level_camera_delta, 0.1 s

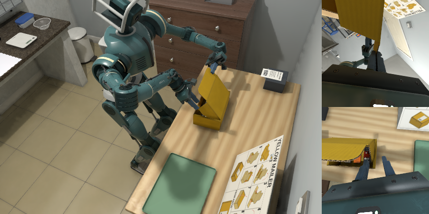R 95 970 856, 58 80 -15, -13 -8 -99, 38. L 192 933 1043, -36 1 -93, 66 -70 -27, 2. Base. Camera 1153, -6 75 66, 100 8 0

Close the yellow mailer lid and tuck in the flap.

R496488487495475513508 L490513503488500471498 B500500500
